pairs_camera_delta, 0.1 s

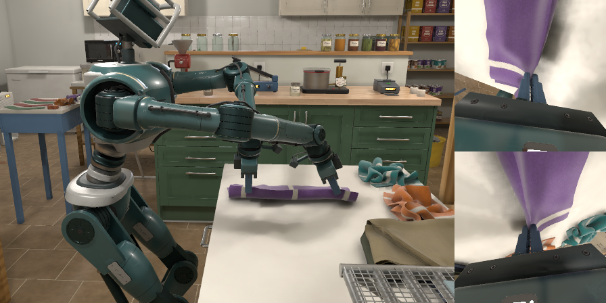R 333 116 1265, 45 78 44, 4 -51 86, 4. L 66 112 1280, 1 86 52, -5 52 -86, 4. Base. Camera 1312, 0 -96 -28

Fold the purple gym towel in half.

R: position x=-1 y=+15 z=-9 rotation rx=+2.0 ry=-0.1 rz=+0.5 grip=-3 | L: position x=+0 y=+15 z=-8 rotation rx=+1.5 ry=+0.6 rz=-0.3 grip=-3 | base forward=+0 left=+0 turn_left=+0.0
